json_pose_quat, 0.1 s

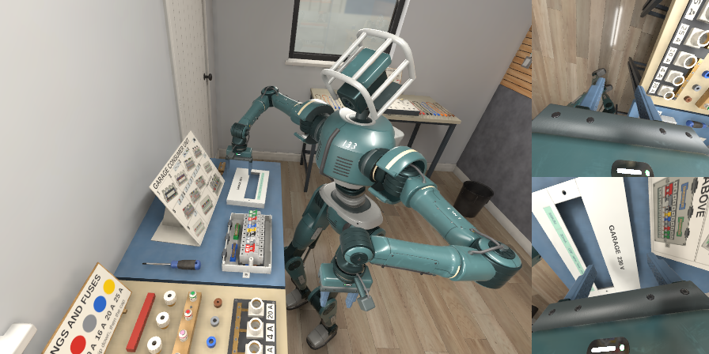R 305 -378 97, 0 -1 -100, 82 -57 0, 90. L 393 375 194, -1 0 -100, 86 -51 -1, 54. Base. Camera 778 611 847, -43 -69 -58, -87 49 6
{"right": {"position": [0.305, -0.378, 0.097], "rotation": [0.004, 0.886, 0.463, -0.002], "gripper": 0.090}, "left": {"position": [0.393, 0.375, 0.194], "rotation": [0.003, -0.869, -0.495, 0.003], "gripper": 0.054}, "base": [0.000, 0.000, 0.000]}

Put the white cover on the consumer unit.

{"right": {"position": [0.305, -0.377, 0.090]}, "left": {"position": [0.392, 0.375, 0.194]}}
